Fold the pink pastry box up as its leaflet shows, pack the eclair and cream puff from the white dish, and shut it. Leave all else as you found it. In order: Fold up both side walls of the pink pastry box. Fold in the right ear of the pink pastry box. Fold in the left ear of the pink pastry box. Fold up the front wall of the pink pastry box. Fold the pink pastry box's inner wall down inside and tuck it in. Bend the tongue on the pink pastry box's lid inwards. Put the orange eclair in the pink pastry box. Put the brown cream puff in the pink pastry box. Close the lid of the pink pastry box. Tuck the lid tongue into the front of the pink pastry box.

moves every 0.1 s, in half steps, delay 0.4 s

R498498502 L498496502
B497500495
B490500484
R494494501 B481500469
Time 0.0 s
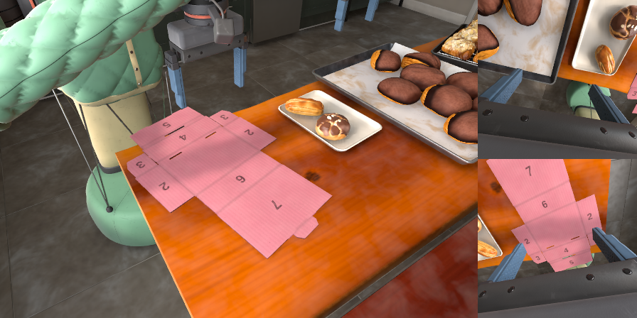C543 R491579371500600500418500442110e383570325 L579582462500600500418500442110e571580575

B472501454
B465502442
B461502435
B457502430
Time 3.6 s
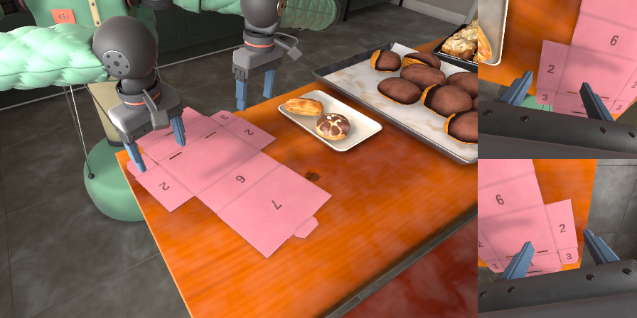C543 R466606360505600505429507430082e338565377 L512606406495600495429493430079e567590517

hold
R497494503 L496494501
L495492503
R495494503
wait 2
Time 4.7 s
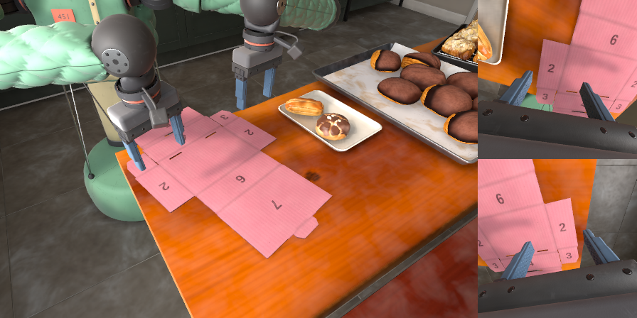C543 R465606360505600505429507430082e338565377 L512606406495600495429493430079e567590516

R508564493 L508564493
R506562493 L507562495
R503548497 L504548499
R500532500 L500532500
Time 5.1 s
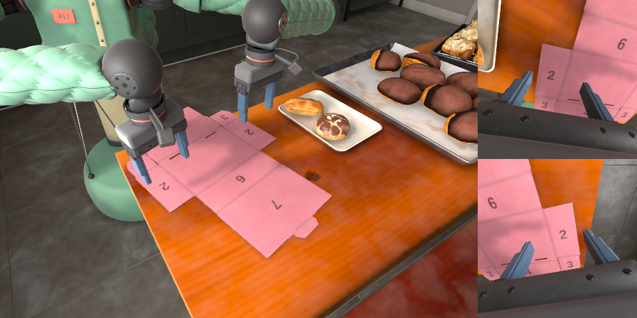C543 R467619359505600505429507430082e340572377 L514619404495600495429493430079e567592519

R498518502 L498516502
R496512501 L498510502
L498504502
R498504502500502502500
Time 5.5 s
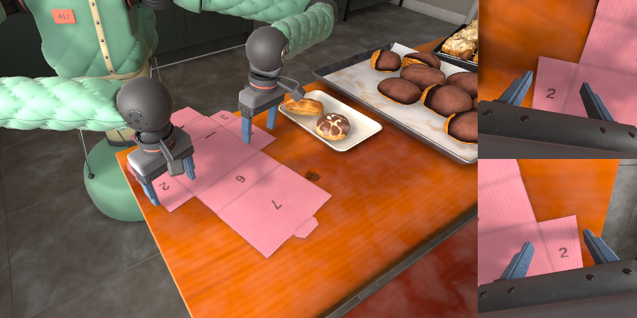C543 R469630358505600505429507430082e341578378 L515630404495600495429493430079e567594521

hold
hold
R503500507 L493500496
R508498512 L488498491
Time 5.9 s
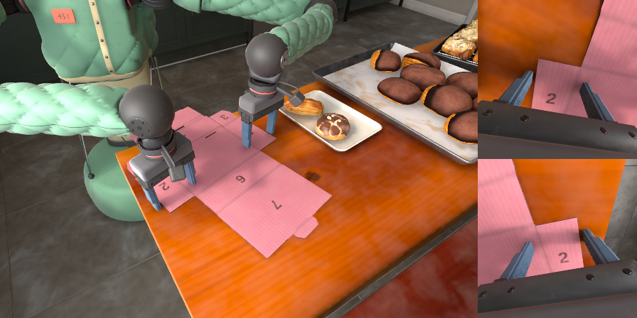C543 R469632358505600504430507429081e341578378 L515632404495600495429493430079e567594521

R509496514502500498497 L486496489
R509496514 L488496489
R508492512 L489494494
R509486514 L489488494
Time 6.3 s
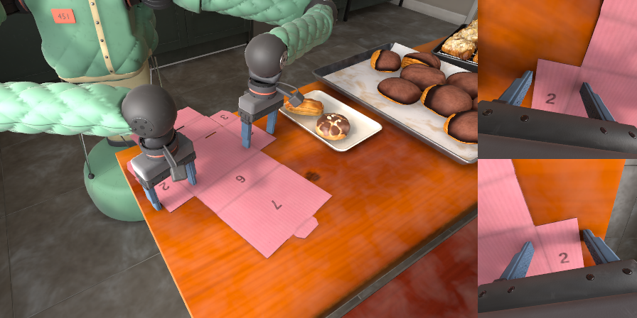C543 R469632358504600504429505430082e342578378 L514632403496600496429494430079e566596519

R509478514 L487478493
R511470517503500495500 L485468493
R514460519508500490508 L484460488490500508508
R512458519515498485500 L484460488485500515500
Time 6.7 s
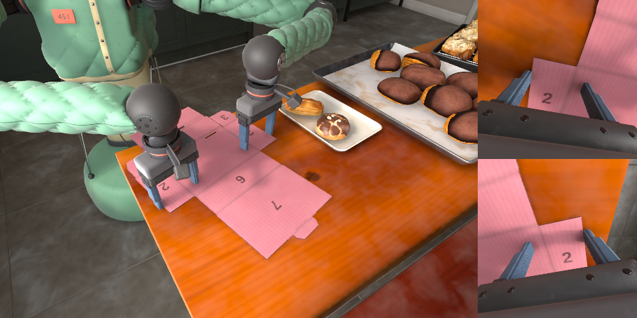C543 R470631358503600503429504430082e343577378 L514631402496600496429495429082e566596518

R496472501523498476500 L503472507477500522500
R477492481527500471500 L521492525474502527500
R476516479527502471500 L520512523471500529500
R489528494526500475500 L504526509474500527500
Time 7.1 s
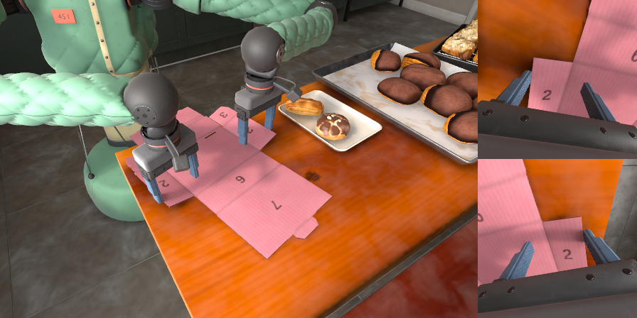C543 R471625359506600505429508430082e342575378 L513625401494600494430491429083e566595518

R508524512518500483500 L490520492482500517500
R518504520508500491490 L481502482490500508490
R515490517 L484490486
R506482509502500498477 L493482494498500502477
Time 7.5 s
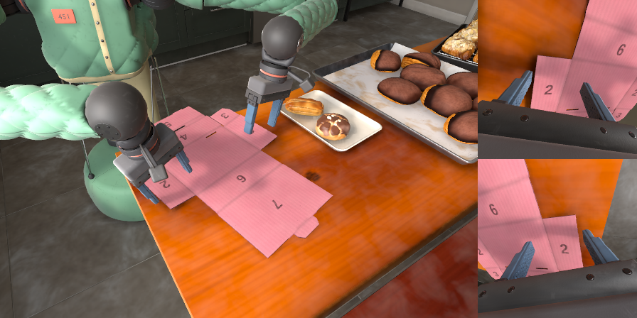C543 R468626357524594524433534434080e332589377 L515626404476594476433466434080e569581539

R509474516 L487474493
R516476522503498497484 L480474488497500503484
R515482517498500500500 L481480486500500500500
R520488523493500505500 L477492483507500495479e496544444
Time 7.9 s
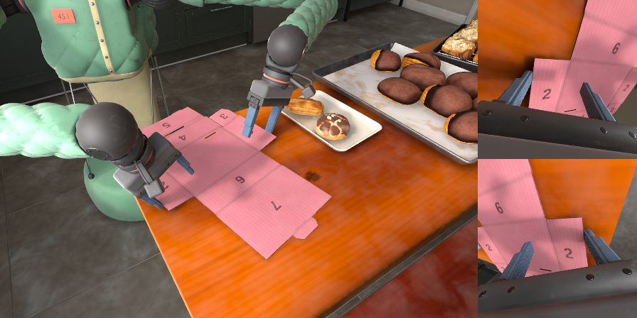C543 R468626357528592528434539436071e332589377 L515626403472592472435460435066e569581539

R521492525490500510500 L478508487519504496500e493552427
R523490527489500512500 L483520494531508500489e489560418
R525488528492500507500 L488528499536510504500
R530488533 L487530501538508506500
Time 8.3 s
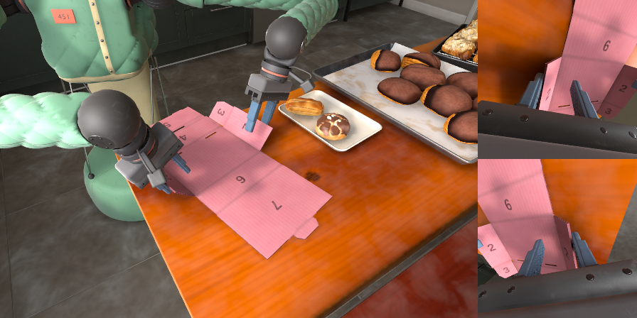C543 R472623361528592527434539435045e335587378 L511622400472592472435461435035e568586532

R531496535 L491524504535506508500
R527502534 L494516509533506507486
R505498526 L496510507522504505500
R475492511 L497510503
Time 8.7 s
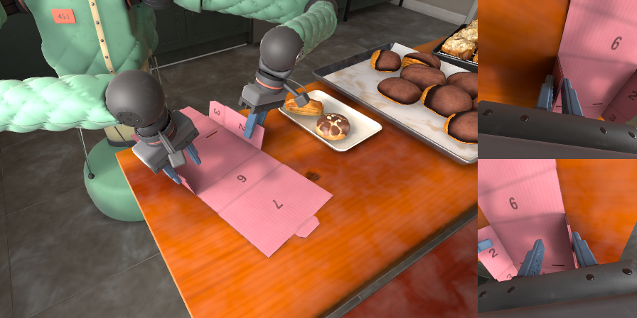C543 R478621367522595521432530433045e342582378 L509628399470595499431478431014e566597517

R443504506
R428516509
R450514506
hold
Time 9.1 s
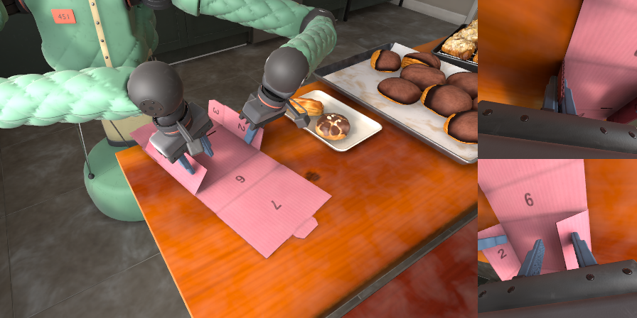C543 R481621372522595521432530433045e343583378 L509630400468594513430486430002e564600511

hold
hold
hold
R467504532500502500500 L498512502502500500500
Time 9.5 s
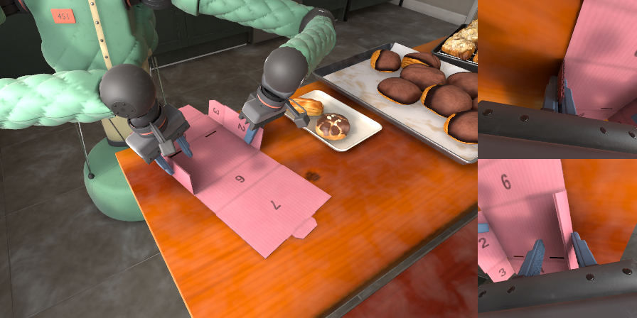C543 R469624373523595521433531433045e333585377 L509630400468594513430486430002e564600511

R435512564 L498512502500500500500
R420516577500502500500
R426514576502502500500 L498512500
R447508564
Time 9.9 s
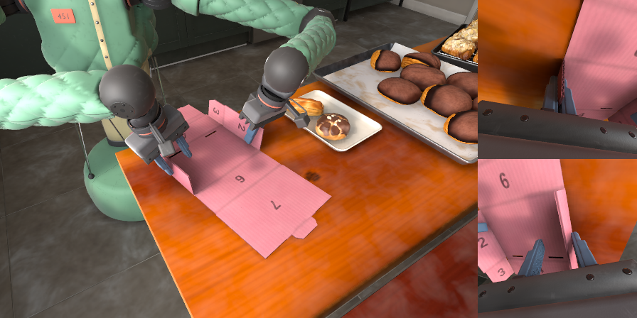C543 R467624375522595521432530433045e330586377 L509630400468594513429485431002e564600511

R473500551
R509492535
R537486520
R547488500500500500500 L498512502
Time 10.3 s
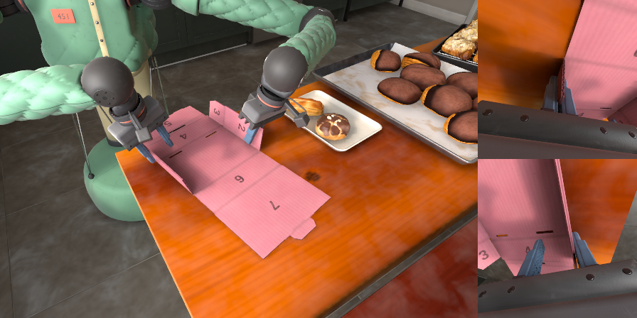C543 R454627389523595521431531434045e315589376 L509630400468594512429485431002e564600511

R548490477
R551492445493502496500
R550494431485504495503
R527494471480504496500
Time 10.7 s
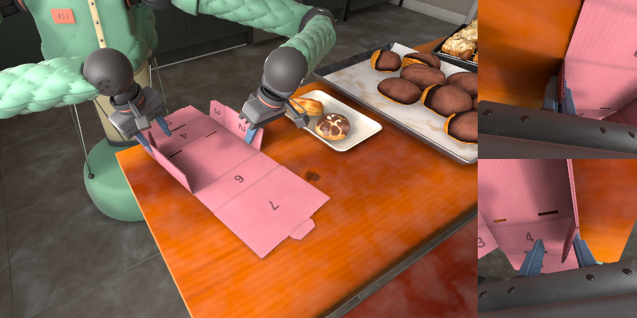C543 R457626395522595521431530434045e321588376 L509630400468594512429485431002e564600511

R502492529480504498505
R488490555480504498500
R489492561480502498504
R499496569478502497500
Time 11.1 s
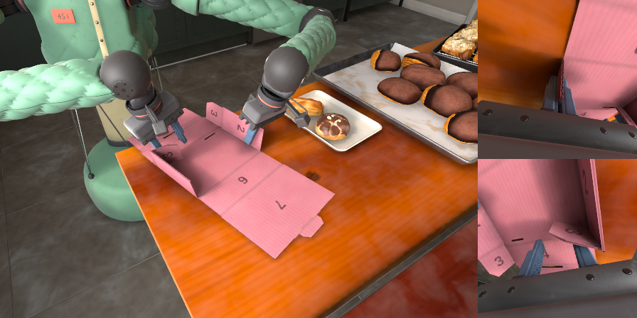C543 R467625384524596514430527434045e328585376 L509630399468594511431484429003e565600511

R511500584474502497503
R516502589472502496500
R518500590472502496503
R516500589472502496500
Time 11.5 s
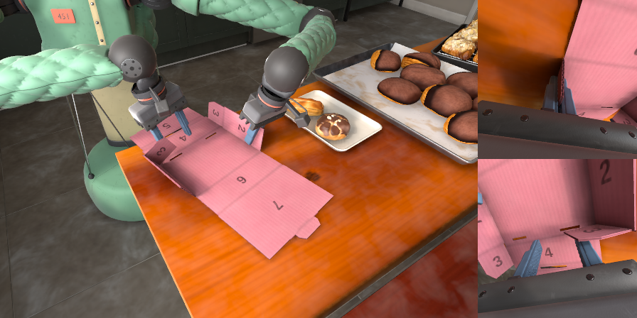C543 R466624398526597497429517432054e329580376 L509630399468594511430484430002e565600511

R518502586474502497500
R533502564484502499500
R547502541
R543500499
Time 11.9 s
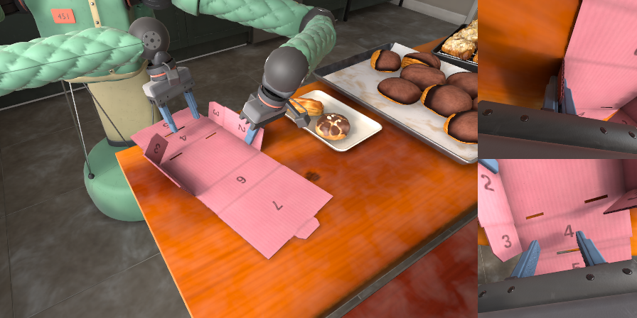C543 R470625417528593476428504431060e341573378 L509630399468594511430484430002e564600511

R529498467
R497494446
R473492437
R478492430
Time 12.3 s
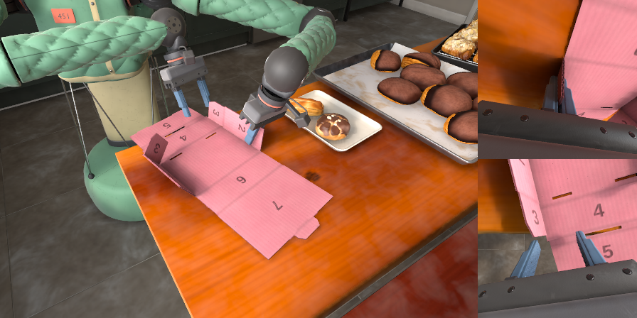C543 R478626426528591469427499432060e354571381 L509630399468594511430484430002e564600511

R503494429
R537498442e518512504
R558498457498500500500e541516511
R541500478e537514510
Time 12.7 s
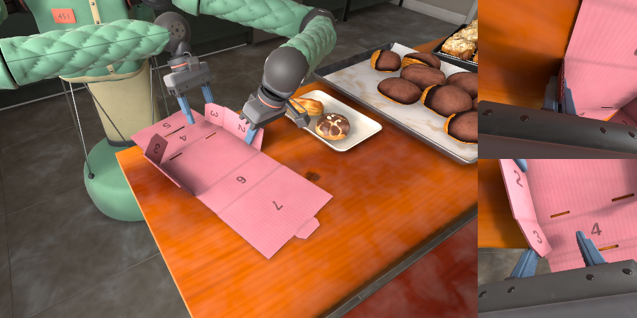C543 R477625414529591469427500431060e346570379 L509630399468594511430485430002e564600511

R514498493e516506501
hold
hold
hold
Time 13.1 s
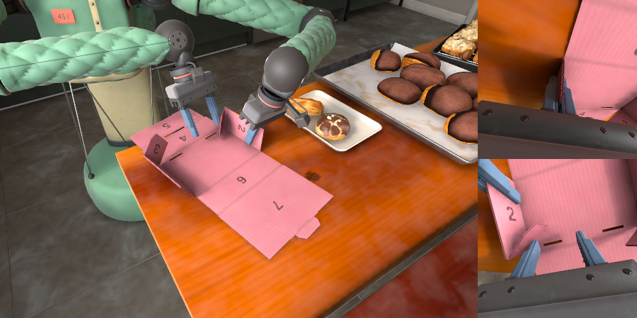C543 R486625403529591469428500431060e351572380 L509630399468594511430484430002e564600511

R457490509498494502505 L497508503502500500500
R417484517497488503510 L497504503
R400482519497484503500 L498502502
R399484521497484503510 L498498500500500500500
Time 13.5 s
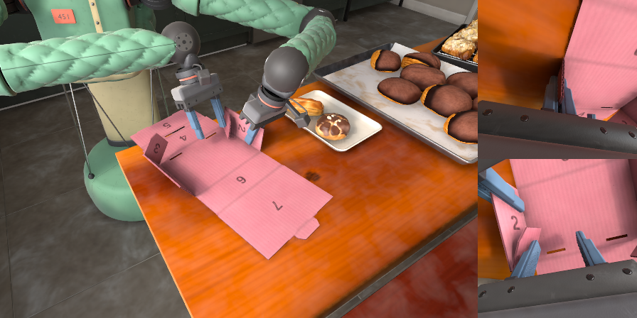C543 R486625402529591469427499431060e351571380 L509630399468594511430485430002e564600511

R400488519497486505500 L498496500502500502500
R398494519497488505504 L500496502503500503500
R396498519497488505500 L500494502505500503500
R396498517499486506503 L500494502507500504500
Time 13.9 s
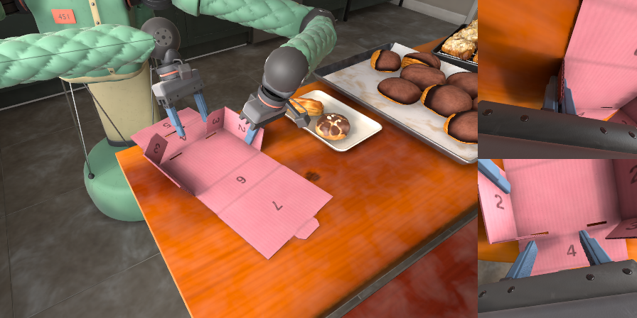C543 R470623405530591470434496425073e334568376 L509630399468594511430484430002e565600511

R398498517499486506500 L500494502507500506500
R403504516497488505500 L500496502505500505500
R430526510
R463546500
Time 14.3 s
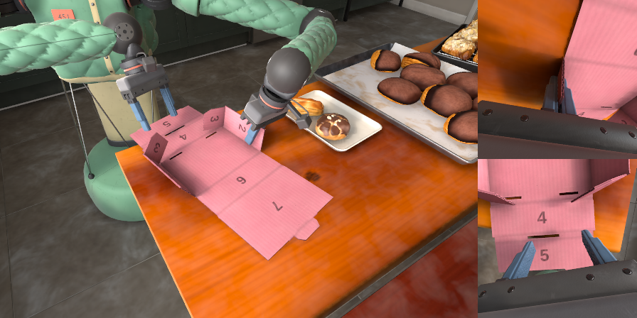C543 R448622409530591470442492419080e314565375 L509630399466593513430484430002e564601510

R497538485498500500500 L500498502
R520514476495500497520
R521484476488496491500
R512464480484490490530
